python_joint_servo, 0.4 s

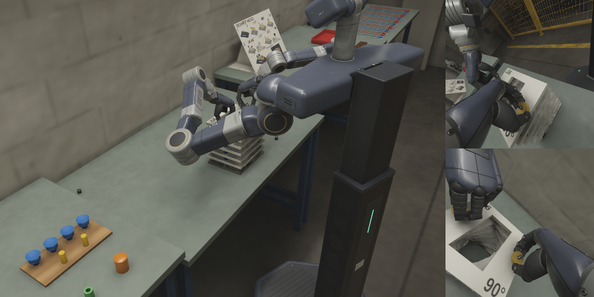R joints 30 91 -91 104 62 -64 52, 493 -19 216, 0 0 -100, 89 46 0, 19, tips 13 27 124, 24 62 125, 4 61 125, -10 42 57, -22 41 51. L joints 49 69 -69 94 100 -90 -54, 435 137 216, 1 -1 -100, 12 99 -1, 17, tips 22 -29 123, 23 -65 125, 4 -59 124, -10 -41 57, -22 -41 52. Torso joints 604. Base. Camera -682 947 983, 68 -49 -54, -59 -81 -1
right.servo_j([0.528, 1.580, -1.581, 1.807, 1.077, -1.124, 0.914])
right.gripper.move(0.019)
right.move_thumb(0.013, 0.027, 0.124)
right.move_index(0.024, 0.062, 0.125)
right.move_middle(0.004, 0.061, 0.125)
right.move_ring(-0.010, 0.042, 0.057)
right.move_little(-0.022, 0.041, 0.051)
left.servo_j([0.851, 1.198, -1.200, 1.635, 1.744, -1.567, -0.947])
left.gripper.move(0.017)
left.move_thumb(0.022, -0.029, 0.123)
left.move_index(0.023, -0.065, 0.125)
left.move_middle(0.004, -0.059, 0.124)
left.move_ring(-0.010, -0.041, 0.057)
left.move_little(-0.022, -0.041, 0.052)
torso.move(0.604)
base.move(0.000, 0.000, 0.000)

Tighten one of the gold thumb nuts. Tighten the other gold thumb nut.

right.servo_j([0.455, 1.600, -1.588, 1.814, 1.000, -1.281, 1.201])
right.gripper.move(0.004)
right.move_thumb(0.019, 0.062, 0.110)
right.move_index(0.020, 0.044, 0.118)
right.move_middle(0.005, 0.045, 0.117)
right.move_ring(-0.010, 0.043, 0.056)
right.move_little(-0.021, 0.041, 0.051)
left.servo_j([0.853, 1.202, -1.199, 1.640, 1.748, -1.579, -0.949])
left.gripper.move(0.003)
left.move_thumb(0.012, -0.060, 0.109)
left.move_index(0.021, -0.044, 0.118)
left.move_middle(0.006, -0.046, 0.117)
left.move_ring(-0.010, -0.043, 0.056)
left.move_little(-0.021, -0.041, 0.051)
torso.move(0.601)
